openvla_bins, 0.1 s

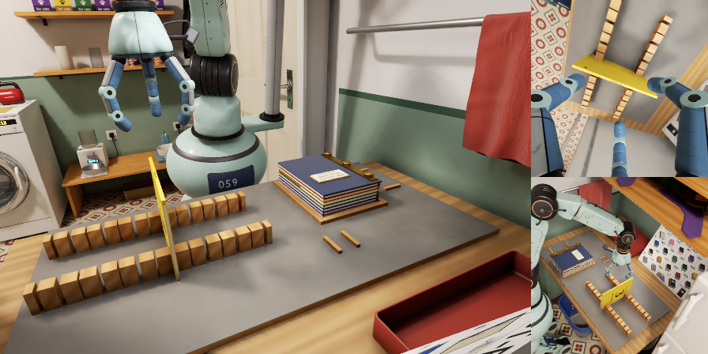R -179 -99 504, 4 91 40, 28 38 -88, 87, tips 0 -58 146, 42 24 146, -42 25 146. Base. Camera 363, -4 -92 -40

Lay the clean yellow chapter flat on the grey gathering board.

126 135 130 130 167 145 123 128 130 128 126 127 126 130 127 126 128 128 128
